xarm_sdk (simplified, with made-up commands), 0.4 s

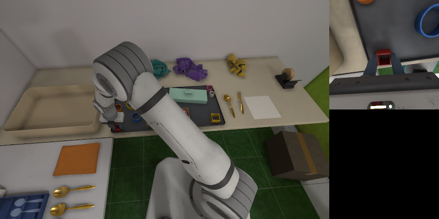R 314 485 829, 0 0 -100, 18 -98 0, 31. Camera -7 163 1559, 55 10 -83, 18 -98 0
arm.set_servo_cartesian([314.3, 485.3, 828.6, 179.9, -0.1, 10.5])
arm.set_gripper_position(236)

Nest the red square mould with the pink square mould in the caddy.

arm.set_servo_cartesian([317.9, 476.5, 845.8, 180.0, -0.2, 10.5])
arm.set_gripper_position(154)
